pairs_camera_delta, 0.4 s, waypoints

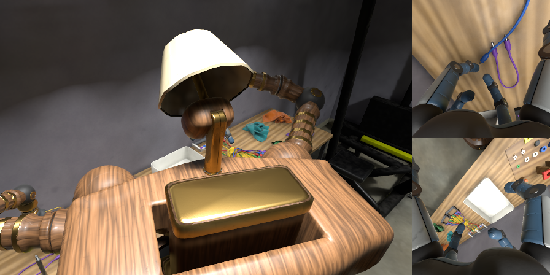R 0 -31 1236, -5 84 55, -70 -42 58, 163, tips 0 -148 155, 79 1 179, 0 35 132, -80 0 179. L -739 462 1249, -6 84 54, 94 23 -24, 163, tips 0 149 155, 20 0 179, 0 -34 132, -19 0 179. Base. Camera 1170, 5 -84 -54

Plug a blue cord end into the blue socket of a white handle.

R: position x=+0 y=+0 z=+0 grip=-1 thumb thumb_x=+0 thumb_y=+0 thumb_z=+0 index index_x=+1 index_y=+1 index_z=+0 middle middle_x=+0 middle_y=+0 middle_z=+0 ring ring_x=+0 ring_y=+0 ring_z=+0 | L: position x=+15 y=+21 z=+12 rotation rx=+0.1 ry=-3.4 rz=-3.0 thumb thumb_x=+0 thumb_y=+0 thumb_z=+0 index index_x=+0 index_y=+0 index_z=+0 middle middle_x=+0 middle_y=+1 middle_z=+0 ring ring_x=+0 ring_y=+0 ring_z=+0 | base forward=+0 left=+0 turn_left=+0.0
